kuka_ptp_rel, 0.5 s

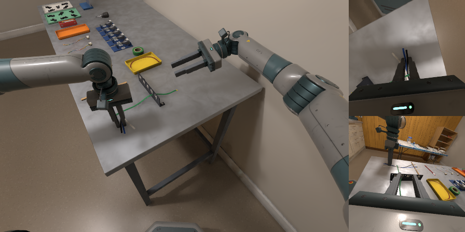R joints 70 18 -69 48 -41 80 -96, 713 20 121, -28 92 -29, 94 32 11, 41. L joints 80 47 -91 119 80 -86 92, 518 222 12, 0 0 -100, -34 94 0, 12. Torso joints 657. Camera 132 4 556, 62 2 -79, 4 -100 0

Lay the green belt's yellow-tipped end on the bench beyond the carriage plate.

R: PTP_REL {A1 0.01, A2 -0.04, A3 0.00, A4 -0.10, A5 0.00, A6 0.04, A7 -0.03}
L: PTP_REL {A1 -0.01, A2 0.02, A3 0.04, A4 -0.26, A5 0.14, A6 0.02, A7 -0.25}
L: GRIP(5.4)
